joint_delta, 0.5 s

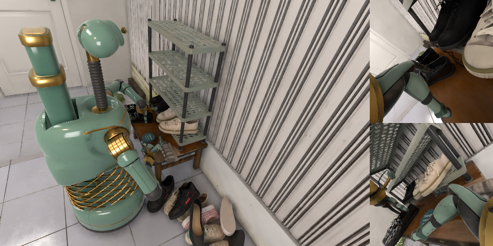R joints 24 37 90 107 -91 30 35, 281 67 355, -3 100 0, 100 3 -8, 81, tips 13 -16 100, 18 95 101, 4 96 102. L joints 71 61 88 135 51 116 -24, 311 271 364, 8 -1 -100, -14 -99 0, 81, tips 13 16 100, 18 -92 103, 3 -96 102. Torso joints 177. Camera -4 -727 1150, 42 66 -62, 88 -47 9

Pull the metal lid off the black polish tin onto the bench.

R498500502500499499500500t500500499i500501499m500500500 L605191325462686496934500t500501500i500497498
